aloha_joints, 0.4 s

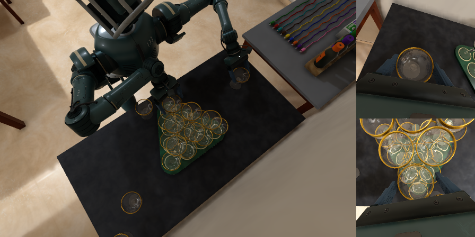R joints 116 21 -88 121 -88 87 92, 370 -8 228, 42 7 -91, 16 -99 0, 99. L joints 117 103 -117 132 -119 55 37, 423 399 129, 70 -1 -71, -1 -100 1, 86. Torso joints 257. Base. Camera 665 -207 1044, -26 21 -94, 61 79 1
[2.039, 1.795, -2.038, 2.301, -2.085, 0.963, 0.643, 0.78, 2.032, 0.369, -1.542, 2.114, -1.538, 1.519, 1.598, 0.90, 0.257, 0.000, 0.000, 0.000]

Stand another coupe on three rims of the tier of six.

[2.110, 1.634, -1.861, 2.315, -1.875, 1.120, 0.655, 0.75, 2.077, 0.456, -1.488, 2.075, -1.473, 1.573, 1.484, 0.90, 0.257, 0.000, 0.000, 0.000]
